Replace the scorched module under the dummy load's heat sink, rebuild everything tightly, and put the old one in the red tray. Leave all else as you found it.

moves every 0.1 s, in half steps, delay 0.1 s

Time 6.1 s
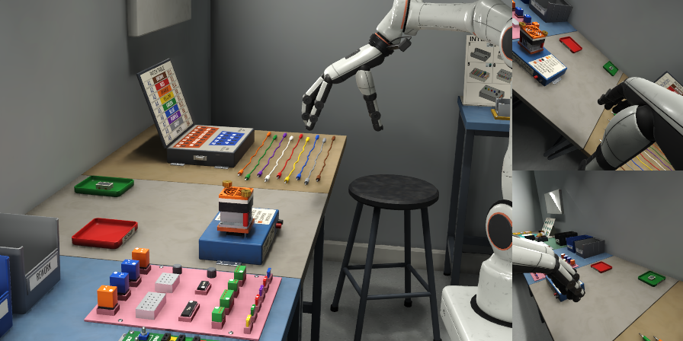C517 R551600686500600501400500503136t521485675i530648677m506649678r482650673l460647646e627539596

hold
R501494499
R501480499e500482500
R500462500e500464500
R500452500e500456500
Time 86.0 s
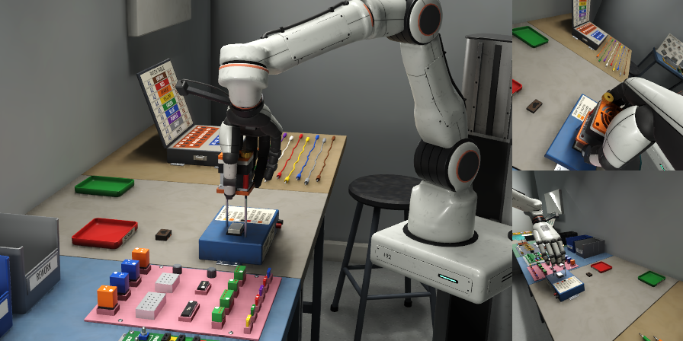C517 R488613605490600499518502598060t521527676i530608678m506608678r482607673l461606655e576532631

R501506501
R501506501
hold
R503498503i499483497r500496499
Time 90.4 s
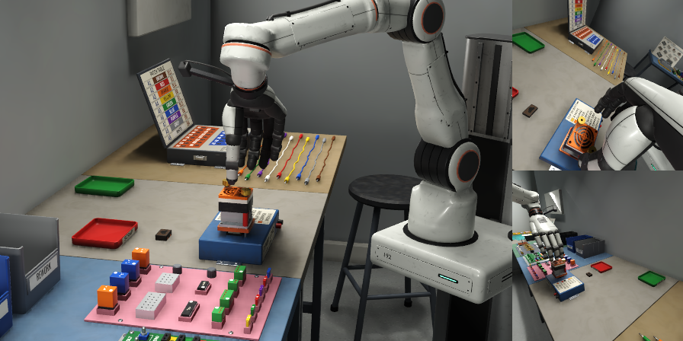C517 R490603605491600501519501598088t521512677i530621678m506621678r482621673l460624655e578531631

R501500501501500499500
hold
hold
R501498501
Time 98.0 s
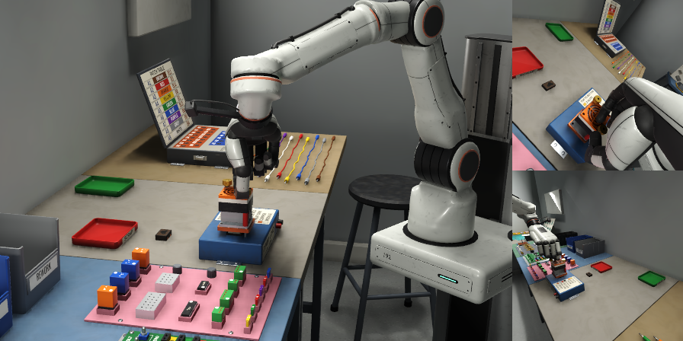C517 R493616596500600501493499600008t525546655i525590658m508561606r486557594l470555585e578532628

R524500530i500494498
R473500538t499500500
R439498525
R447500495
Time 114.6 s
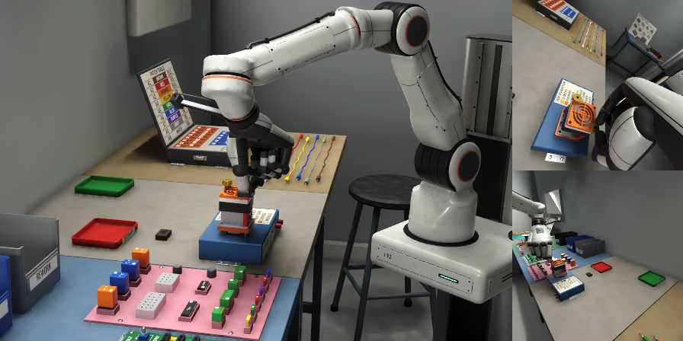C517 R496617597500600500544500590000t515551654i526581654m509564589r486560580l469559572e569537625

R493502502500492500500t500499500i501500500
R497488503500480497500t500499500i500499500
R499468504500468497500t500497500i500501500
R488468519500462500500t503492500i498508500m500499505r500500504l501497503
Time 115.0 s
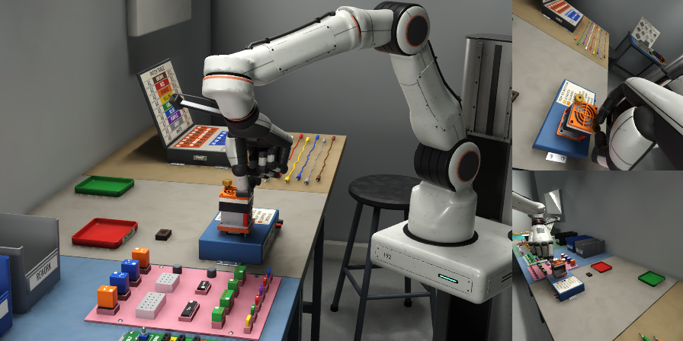C517 R495616597500600500538500593001t515550654i527583655m509563589r486559580l469559572e570536625

R476482538499464501500t506493500i498507501m500499508r500499505l500498503
R465494555500464500500t507496500m500500508r499502507l501498508
R460498564500464500500m499500509r500499508l501499505
R465502552499470501500t503500501m499500508
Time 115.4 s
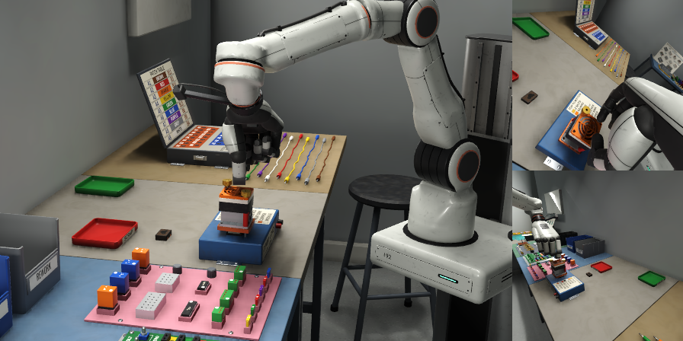C517 R490612604501600500511500599011t521543654i525589656m509562597r486559585l469557576e575533630

R479506532500478503500m500500503r500498505l500500502
R491514516501486501500m500500503r500500503l500500502
R500522506t501503500i500499501r500500503l501499505
R514516508t501503499i500499500r500500501l501499503
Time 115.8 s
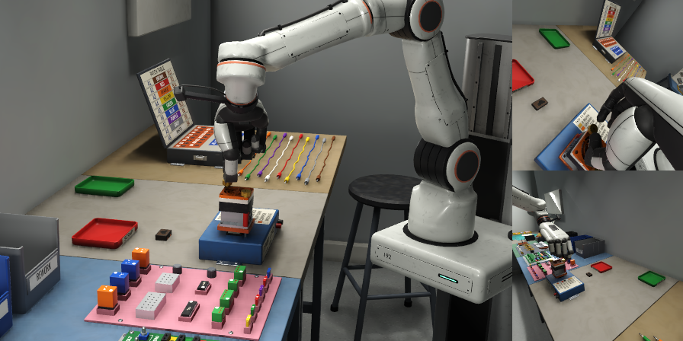C517 R485614612501600499493501600011t524543655i525590656m509562603r486557592l469556581e578531634

R527506515t501508497i501493498m500500498r500500498l501500500
R498498517t500500499i500499499m500500501r500499500l500500501
R454498514t501505498i501494498m500500498r500500498l500501499
R447498495t504512495i502491496m500500496r500500496l501501496
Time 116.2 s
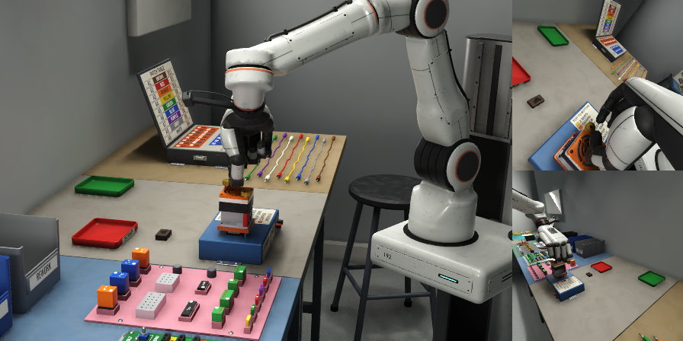C517 R487616614500600499492501600007t522545654i526586655m509561604r486557593l470555583e580530636

R476502473t505517494l501501496
R526502469t501501501i498505503m500500503r500500503l500499503
R563498479t499492504m500500503r500500503l500500502
R564500507i498508504m500500503r500500503l500500503
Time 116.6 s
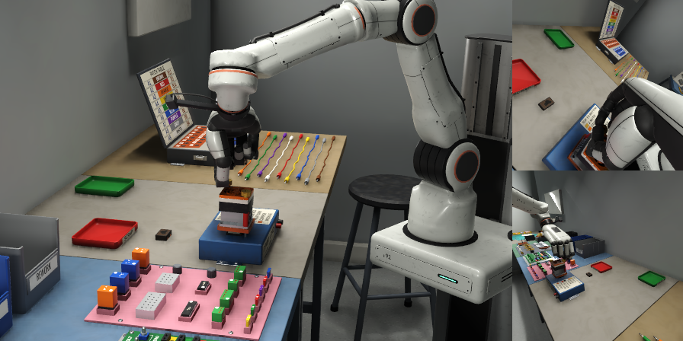C517 R482616610500600501492499600000t525554651i527580653m509561601r486557590l470556581e575532632

R509494503500500500500t500499501m500501502r500500501 B500500500
R508492497i497509504
R510492498500500506500i497508504
Ri498499500
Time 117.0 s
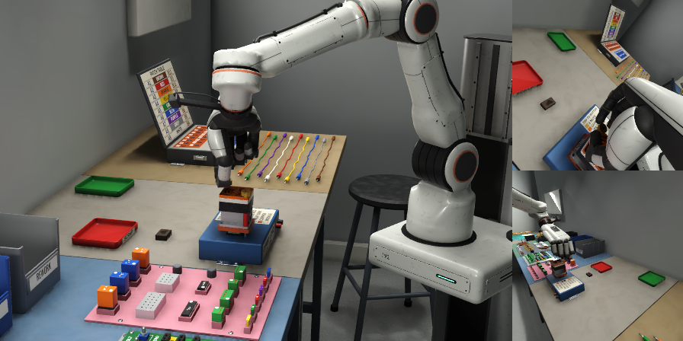C517 R482615610499600501489499599006t524547655i526588658m509562605r486557593l470556584e576531633

Ri499496499
Ri500494498
R503502503499502499500t500496500i500498498
R507502510498506496500i500498497
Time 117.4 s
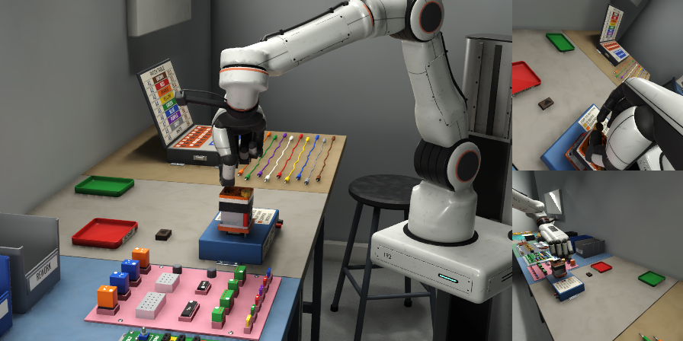C517 R483615610498600501490499599007t524548655i524591659m509562605r486557593l470556584e577531633

R510504512498506496500t500499500i500496497
R506508508i500497499
R511508497i500498500
R528504479
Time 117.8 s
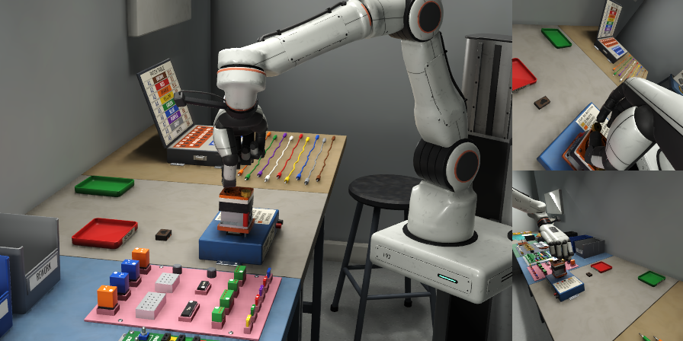C517 R485616612500600500493500600008t525545655i525588656m509562605r486557593l470556584e577531634

R532500486
R518500516
R484498535i501496499
R446498529
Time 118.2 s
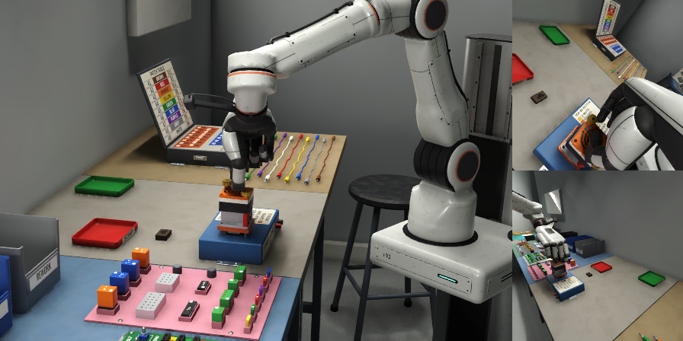C517 R489617611500600500493500600008t525546655i525588657m509562605r486557593l470556584e580530635

R442500504i500499500
R469502477
R516500465t501502499
R558496472
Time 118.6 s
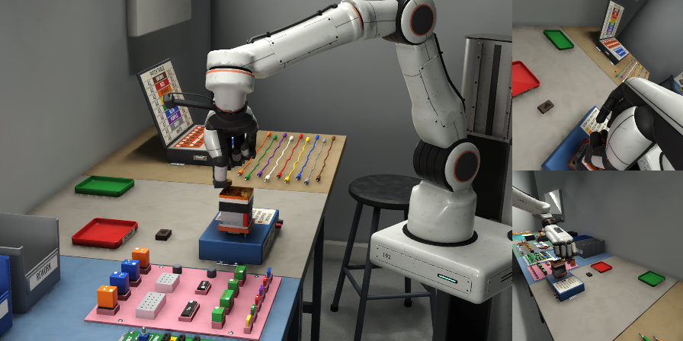C517 R480617612501600500493500600008t524546655i525587657m509562605r486557593l470556584e573533632

R561496499
R539500523
R489498533i501494498
R446500529i500499499
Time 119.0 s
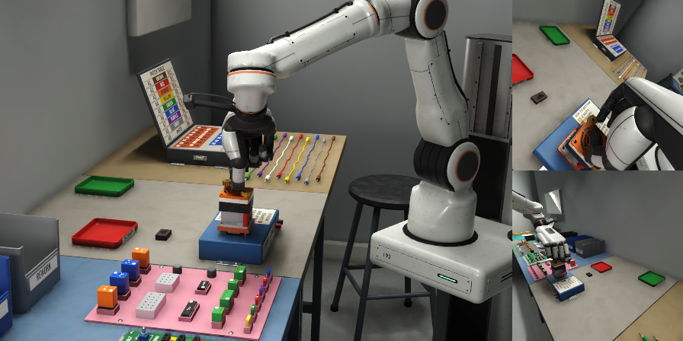C517 R489616611500600500493500600008t525546654i525588657m509562605r486557593l470556584e580530635

R444500505
R469502477
R514500464
R558498472
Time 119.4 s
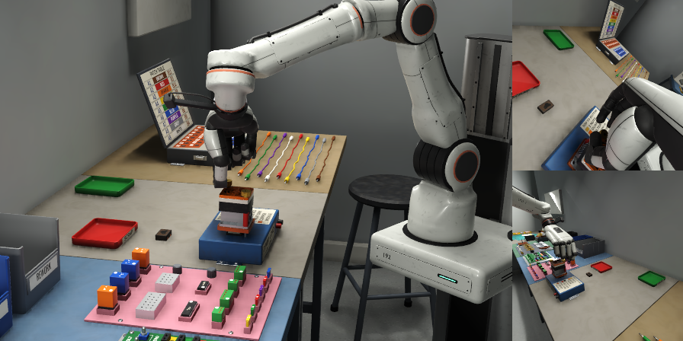C517 R480617612501600500493500600008t524545654i525587656m509562605r486557594l470556584e573533632

R561496499
R543500524i500493498
R490500534i501493498
R446500529i500498500
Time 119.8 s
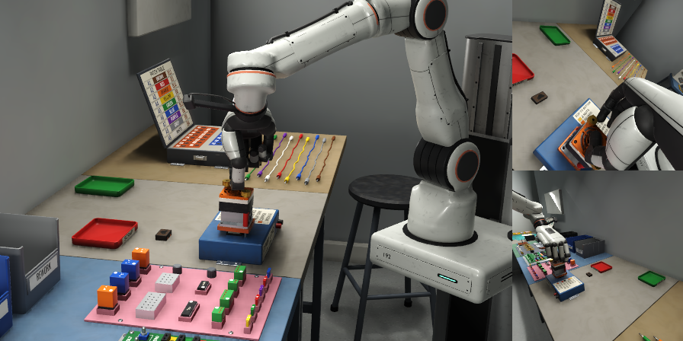C517 R489616611500600500493500600008t525546654i525589656m509562605r486557594l470556584e580530635

R442500504
R471502476i500501500
R516500465
R558496472
